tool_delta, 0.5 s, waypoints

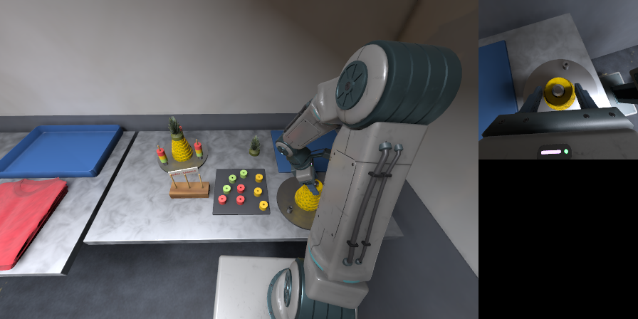R 279 586 403, 55 83 -12, -21 0 -98, 65. Base. Camera 715, 0 75 67, 100 0 0

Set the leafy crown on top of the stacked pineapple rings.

R493477447500500499513 B500500500
